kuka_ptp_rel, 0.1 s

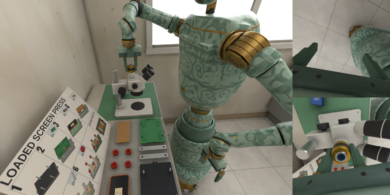R joints 123 24 -108 106 137 -91 18, 440 -74 1033, 0 0 -100, -100 7 0, 39. L joints -36 45 -15 116 40 -70 52, 137 338 624, 0 0 -100, 0 -100 0, 110. Torso joints 305. Base. Camera 536 637 1340, -20 -80 -57, -97 25 -2

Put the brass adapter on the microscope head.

R: PTP_REL {A1 2.11, A2 -1.04, A3 -2.63, A4 -0.26, A5 1.03, A6 2.53, A7 10.77}
R: GRIP(29.0)
